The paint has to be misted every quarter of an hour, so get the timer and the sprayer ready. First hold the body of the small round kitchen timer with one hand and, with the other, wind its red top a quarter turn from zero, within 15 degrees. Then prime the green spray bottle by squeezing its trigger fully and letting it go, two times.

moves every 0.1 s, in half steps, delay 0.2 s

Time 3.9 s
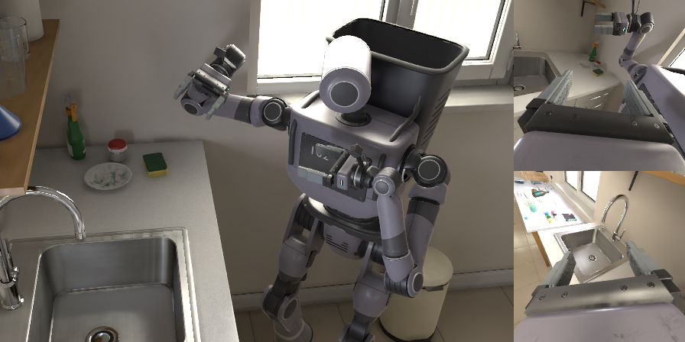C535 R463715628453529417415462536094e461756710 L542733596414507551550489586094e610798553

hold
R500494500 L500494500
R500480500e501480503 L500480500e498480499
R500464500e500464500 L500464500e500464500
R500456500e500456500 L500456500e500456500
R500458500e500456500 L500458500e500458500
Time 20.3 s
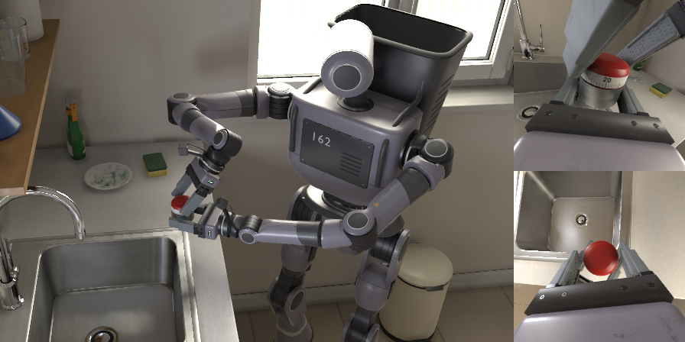C535 R457769587442579478465500594083e454737661 L454778588404500527527500596065e576762559

R502502501500498500500
R502502501500490500500
R501500498500480500500
R501500498500470500500
R503500499500464500500
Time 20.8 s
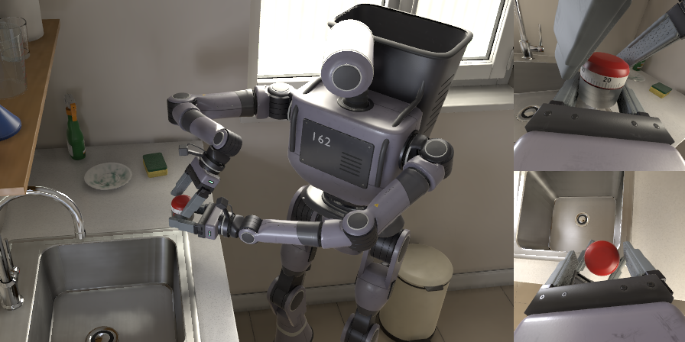C535 R458769587444579475460500591083e454737664 L454778588404500527527500596065e576762559

R503500499500462500500
R503500497500462500500
R501500496500462500500
R503500497500462500500
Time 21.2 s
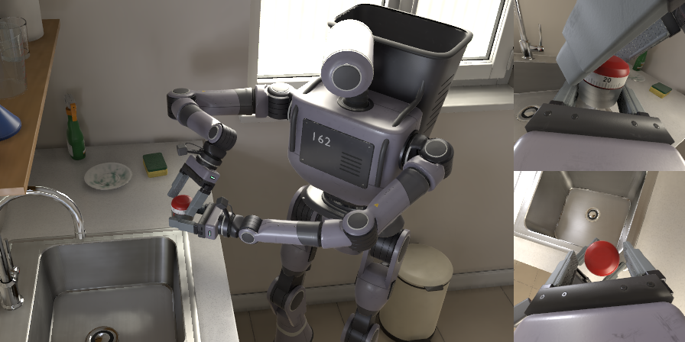C535 R458769587452579461437500577083e453738673 L454778588404500527527500596065e576762559

R503500499500462500500
R503500499500462500500
R503498499500462500500
R503498497498462499500
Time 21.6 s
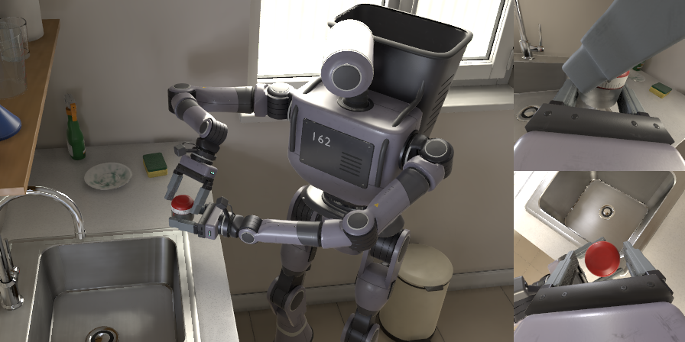C535 R458769586466579449417499555083e453738682 L454778588404500527527500596065e576762559

R505500498498462499500
R504500499500462500500
R503500499500462500500
R504500499500462500500
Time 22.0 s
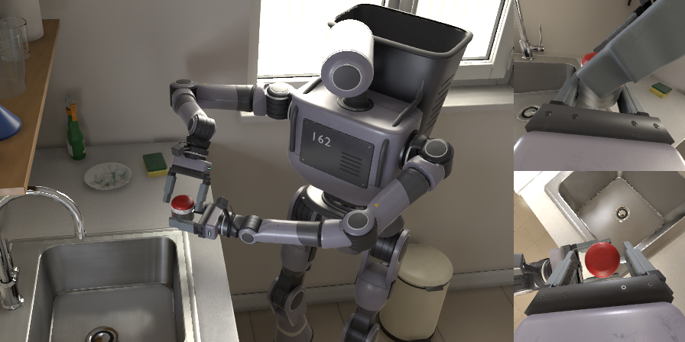C535 R459769586482579441404500529083e454739688 L454778588404500527527500596065e576762559

R504500501500462500500
R504498501500462500500
R504498499500462500500
R504500499500462500500
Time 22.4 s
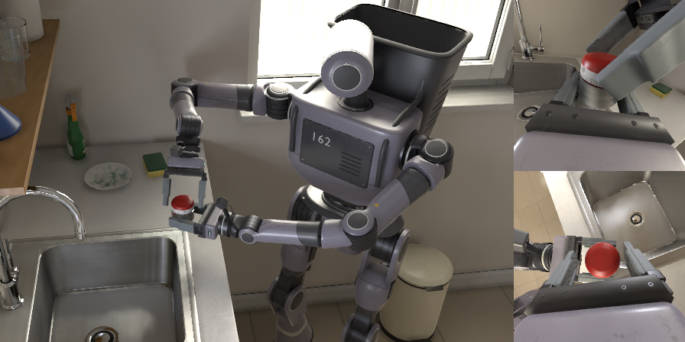C535 R460769586499579438400500501083e454739690 L454778588404500527527500596065e576762559

R504500499500462500500
R504500501499464502500
R502500501499470502500
R502500501500478500500
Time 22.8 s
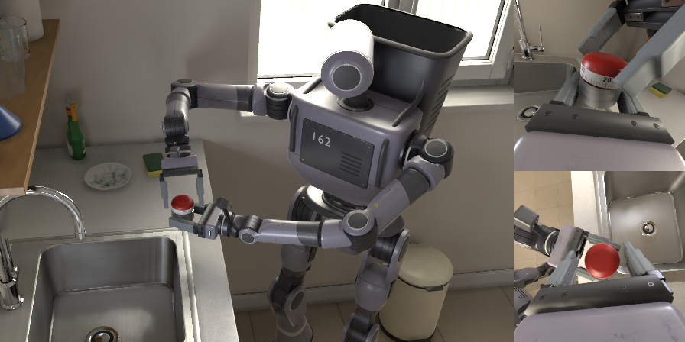C535 R461769585517579441404500473083e454740688 L454778588404500527527500596065e576762559

R502500501500488500500
hold
hold
R500500500500500500460
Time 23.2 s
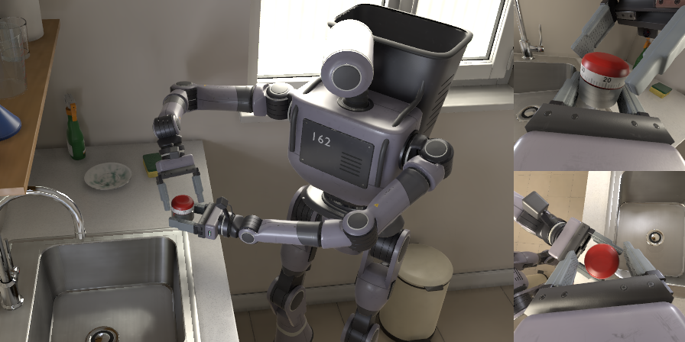C535 R461769586525579444408500460083e454741687 L454778588404500527527500596065e576762559

R500500500500500500460
R500500500500500500460
R500500500500500500460
R502500501500500500490
R502500501500500500490
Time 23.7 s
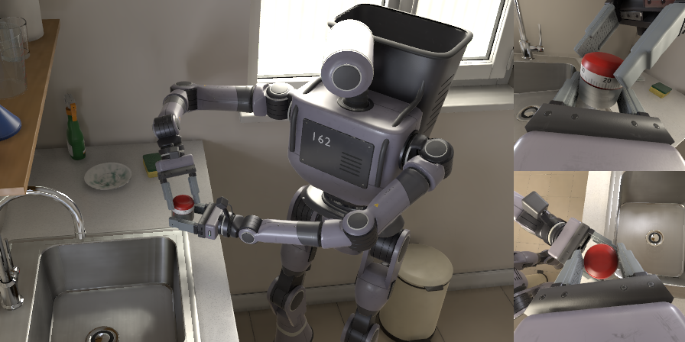C535 R461769586524579443408499460061e454741687 L454778588404500527527500596065e576762559

R502500501501504498490
R500500500501512498500
R498500499500520500500 L499498497
R498500499500530500500
R496502501503538499500e501488509
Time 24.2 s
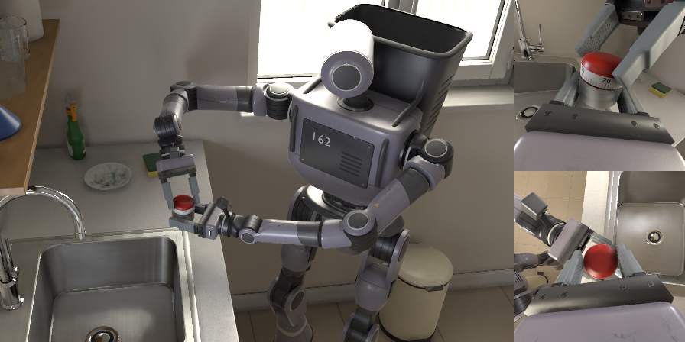C535 R461769585521579442406500465061e454740688 L454778588404500527527500596065e576762559

R496502501503540499500
R496502501503538499500
R496502501503538499500
R496502501502540501500
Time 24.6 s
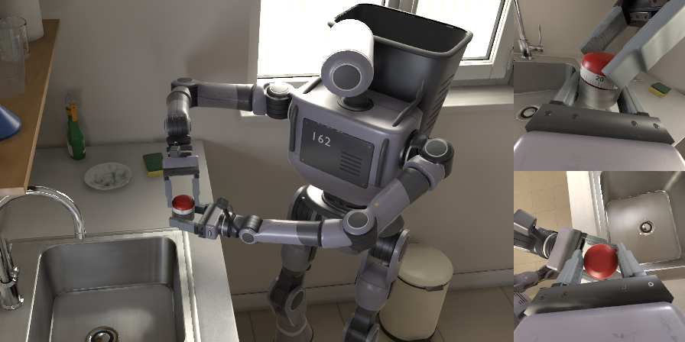C535 R460769585505579438400499491061e454739690 L455778588404500527527500596065e576761559

R497502501500540500500
R497502501501538498500
R497502501503538499500
R497502501503540499500
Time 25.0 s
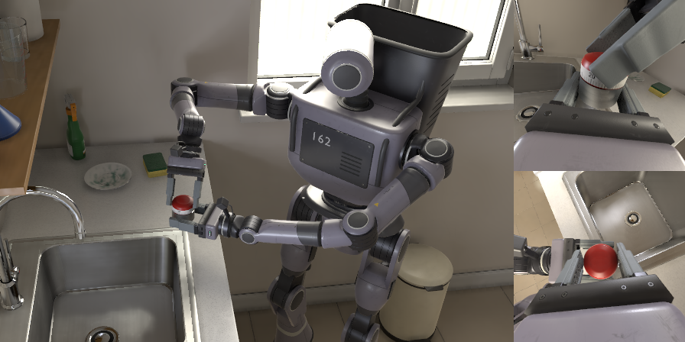C535 R459769585487578439402499520061e454738688 L455778588404500527527500596065e576762559

R497504501501540498500
R497504501501540498500
R497504501503540499500
R497502501503538499500e497490461
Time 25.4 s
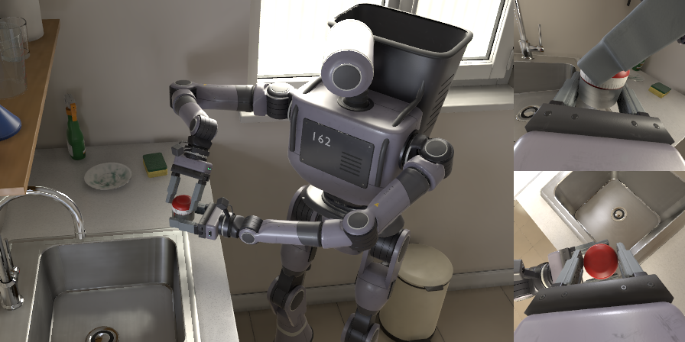C535 R458769585470578445412500547061e453738682 L455778588404500527527500596065e576762559

R497502503501538498500
R499502504501538498500
R499502502501538498500
R499504502503540499500
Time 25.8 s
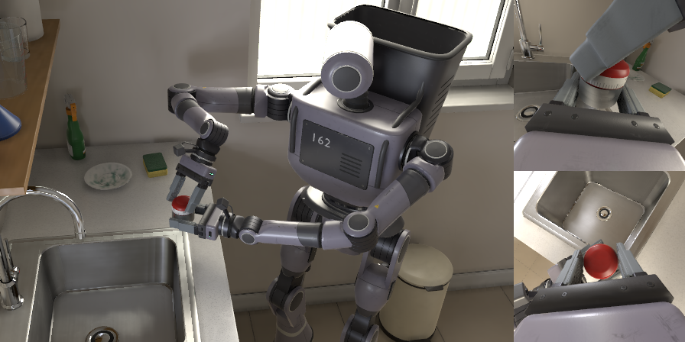C535 R457768586456578456429500571061e453737674 L455778588404500527527500596065e576763559

R499504504503540499500
R499504504501536498500
R499504502501530498500
R499504502503522499500
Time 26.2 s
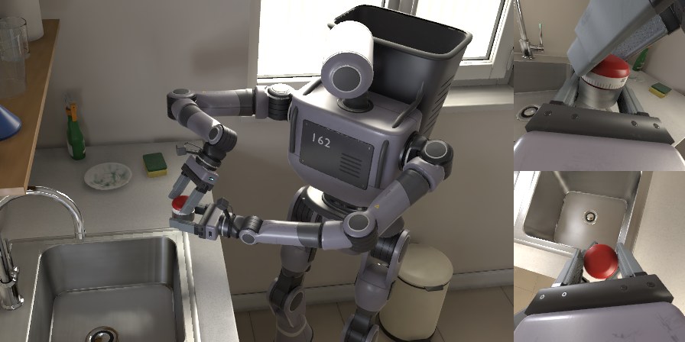C535 R457768586445578470453500588061e454737665 L455778588404500527527499596065e576763559

R500504500503512499500
L497498503497500501500
R502504501501500498500
R503504499
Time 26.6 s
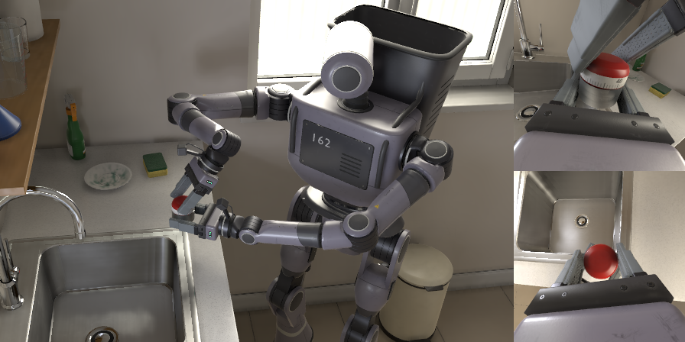C535 R456768587442578478465500594061e454737661 L455778588404500527527499596065e576762559

L499498502498500499529
hold
hold
hold
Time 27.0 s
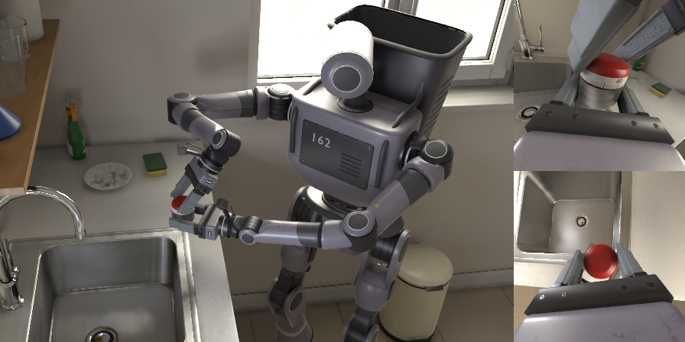C535 R456769587442578478465500594061e454737661 L455778588404500527527499596065e576762558

R501502498
hold
L505502498e503500499
L522502493e522514486
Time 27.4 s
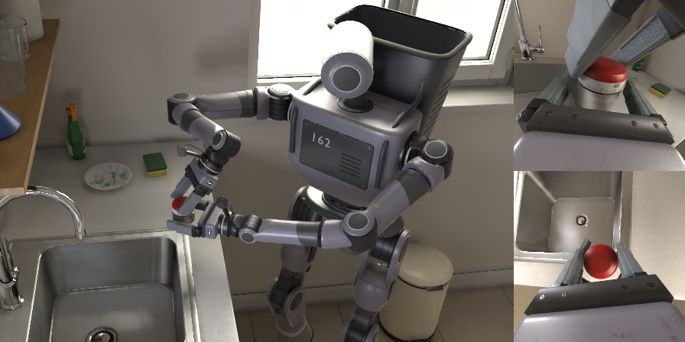C535 R456769587442579478465500594061e454737661 L454777588404500527527500596094e576762559

R497498503 L540500489
R482490509500502500500 L553496487
R468482514500504500500 L558490485499500497500
R453486530500512500500 L561486483496500492500
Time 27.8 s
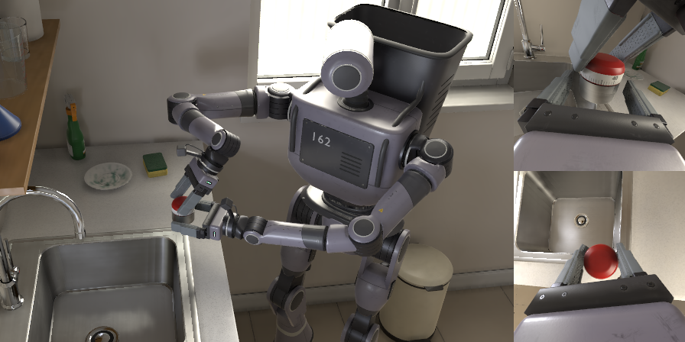C535 R456769587442579478465500594061e454737662 L459778587404501527527500596094e581766556

R439494553500524500500 L561480477491500482500
R433502570500534500500 L557474478490500473500
R436508573500536500500 L546474484493498472500
R436510573502538501500 L534478489494500475500
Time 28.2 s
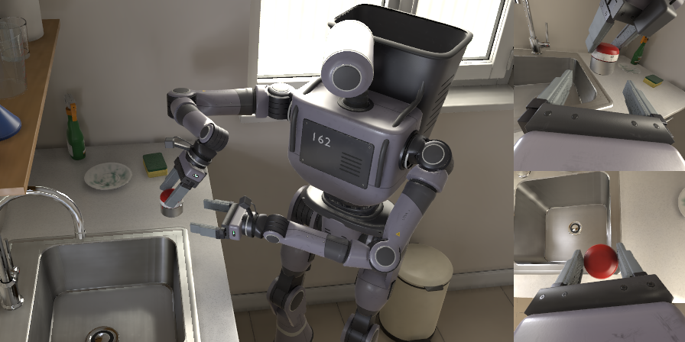C535 R444767596440579486478500597061e453736672 L474775583404512527527501596094e597785559

R438512574502538501500 L524482493495500479500
R441512572500538500500 L516488497496500486500
R443510573500538500500
R444510574500538500500
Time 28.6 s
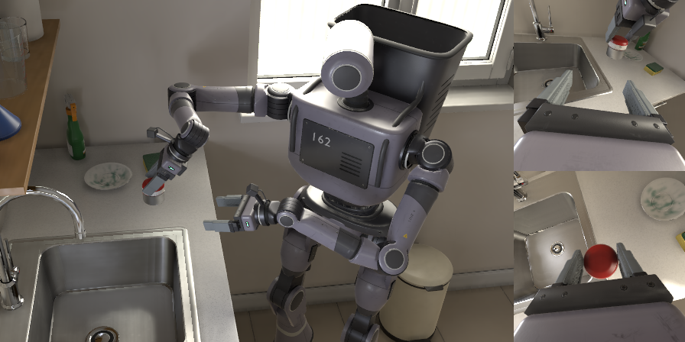C535 R430769612439579504506500600061e453738682 L481770581408529525527500596094e597781555

R447510573500538500500 L500500500
R451510574499536502500
R455508573499536502500
R459508575500538500500
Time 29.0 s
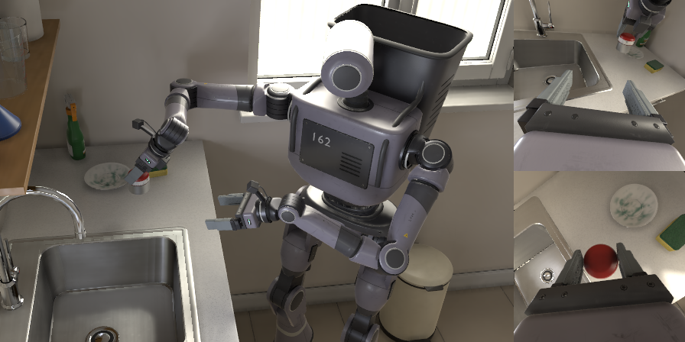C535 R418772629443579521535500594061e454738689 L481770581408531525527500596094e597781554

R463508576503538499500
R465508575502536501500
R468506573500536500500
R473506575500538500500
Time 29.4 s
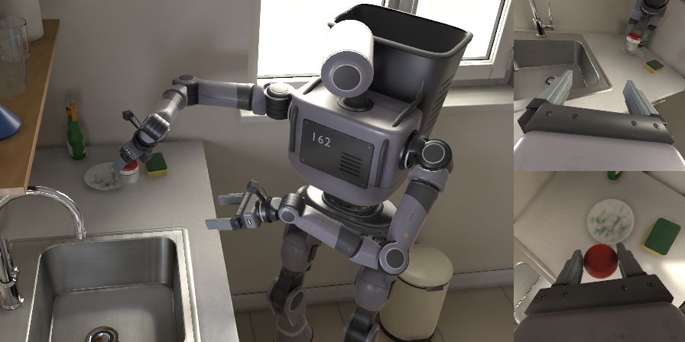C535 R409774646451579537560499580061e455739695 L481770581408531525527500596094e597781554

R475506576500538500500
R478504575500538500500
R482504576500538500500
R484504577500536500500
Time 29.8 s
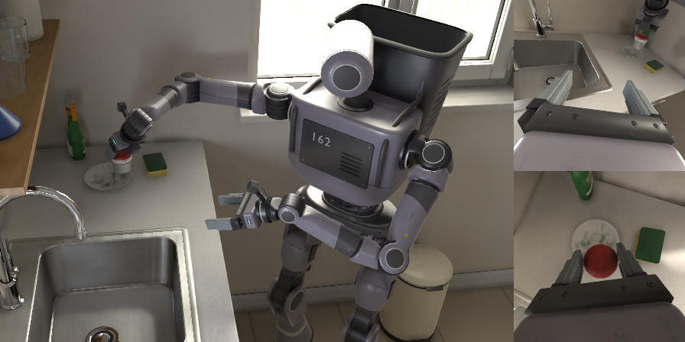C535 R403776663464579549580500560061e457738700 L481770581408531525527500596094e597781554

R484504577502536501500
R484506575502536501500
R484508575500538500500
R484524575499534502500
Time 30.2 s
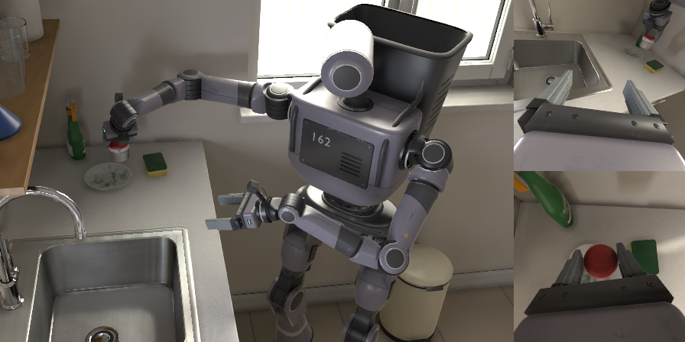C535 R399777680479579558594499535061e458738703 L481770581408531525527500596094e597781554

R485548573499524502500
R489564562500516500500
R492566542
R497554520
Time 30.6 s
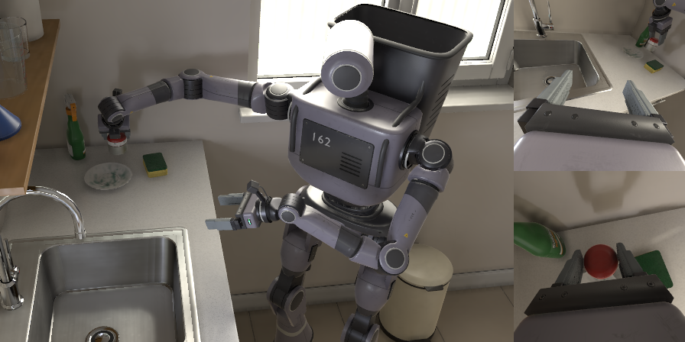C535 R396785697492579561599500512061e459739705 L481770581408531525527500596094e597781554

R499536508
R501520503
hold
R498510499
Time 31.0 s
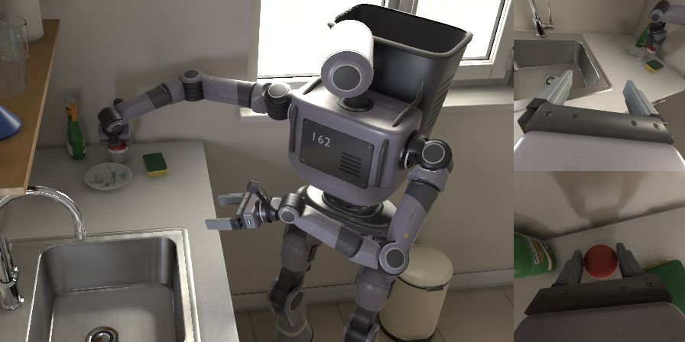C535 R395794701493579561599500511061e459741706 L481770581408531525527500596094e597781554

hold
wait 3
L496502501
hold
L495500502
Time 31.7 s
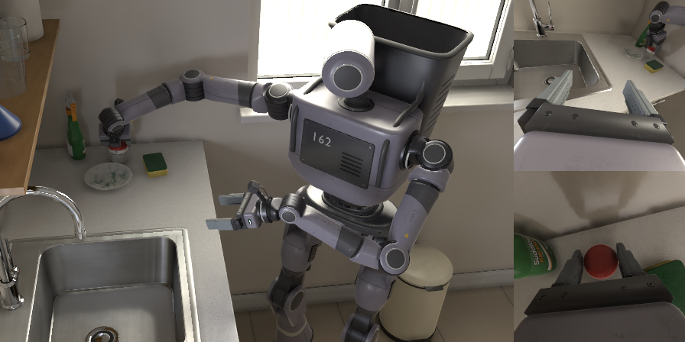C535 R395794701492579561599501511061e459741706 L481770581408530525527500596094e597781554

hold
hold
R497502501500500500500
hold
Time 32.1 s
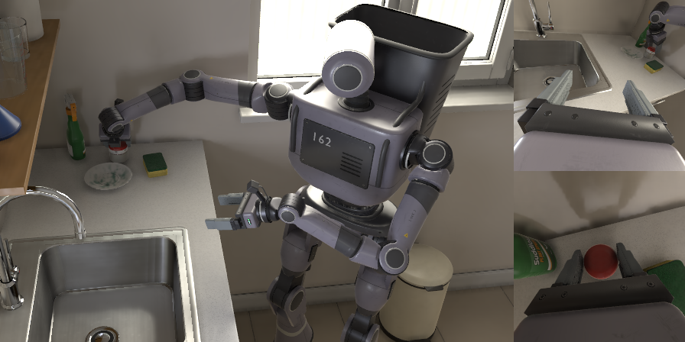C535 R395794701492579561599501511061e459741706 L481770581408530526527500596094e597781554

hold
hold
R500500500500500500500
hold
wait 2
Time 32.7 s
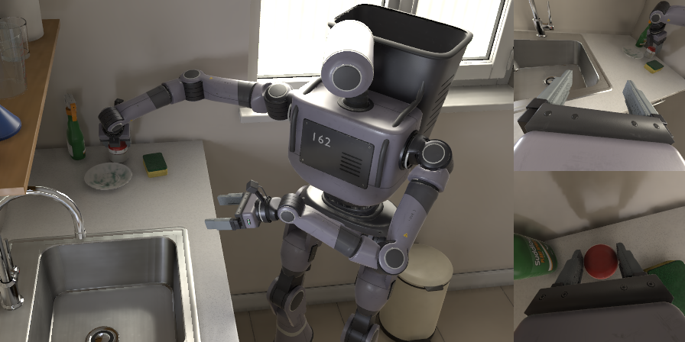C535 R395794702492579561599502510061e459741706 L481770581408530525527500596094e597781554

R500500500500500500525
hold
hold
hold
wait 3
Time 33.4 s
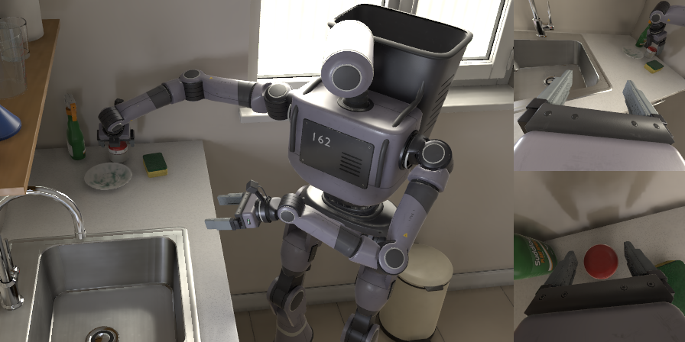C535 R395794702492579561599502510086e459741706 L481770581408530525527500596094e597781554

R499490496501500498500
R502472488499498496500
R503448480
R500422475500498500500
R499420472502494501500
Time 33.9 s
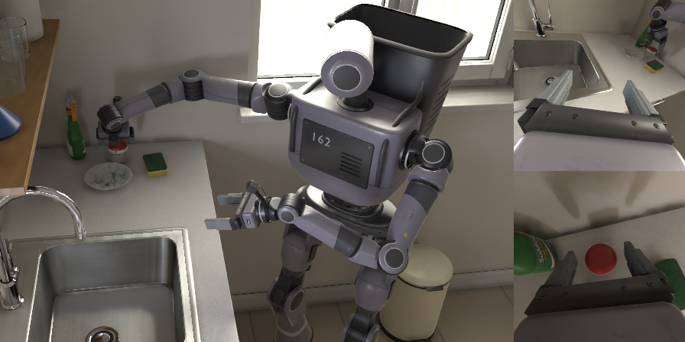C535 R395788699493579561599500511086e459740706 L481770581408531525527500596094e597781554

R499438478504492501500
R500452483504492501500
R498456482502492501500e494488492
R497456480502490501500e497472490 Le502500501
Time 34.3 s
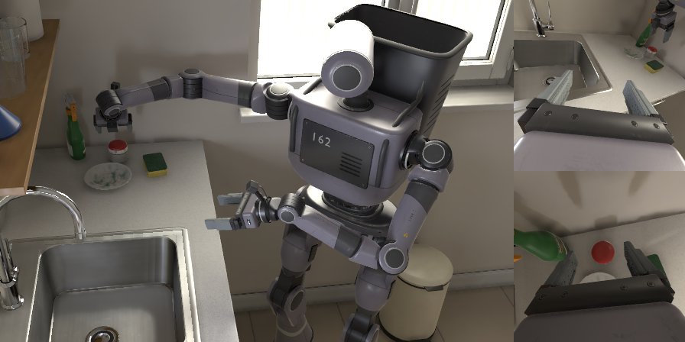C535 R395774694490578562599500516086e458738704 L481770581408531525527500596094e597781554

R495452477504488501500e497462490 Le500502500
R496446475504486501500e500460489
R493442476504484501500e500462489
R480430474504478501500e497466480
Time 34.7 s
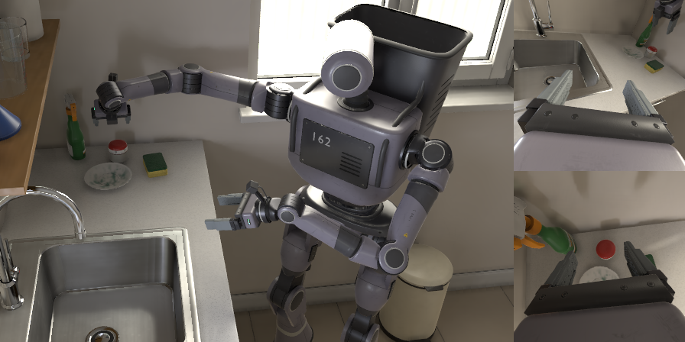C535 R394763689484577562597500525086e457731701 L481770581408531525527500596094e597781554

R466418471506472502500e495468471 L500500500
R448418478507470505500
R434426488507470505500
R423452503505470504500
